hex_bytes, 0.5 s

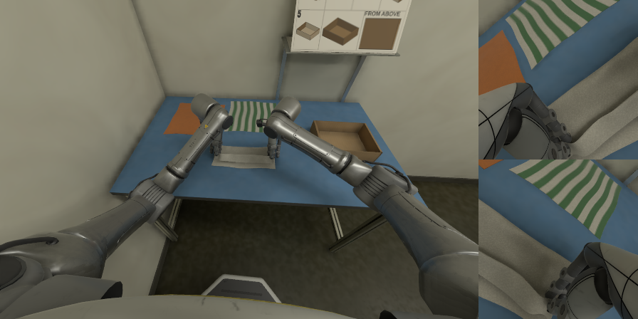R 140 576 505, -3 91 -42, 7 42 90, 0, tips 17 41 133, 26 54 136, 6 53 135, -11 51 131. L -97 577 526, -3 91 -42, -8 -42 -90, 0, tips 16 -36 133, 25 -50 134, 8 -49 134, -11 -51 131. Base. Head 5 50. Camera 1415, 0 77 64, 100 0 0

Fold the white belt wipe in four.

7FF89B66E6B58087FEFFF80080080080080080080080080080080080080776C6709408007FFFFF800800800800800800800800800800800800800800800800800
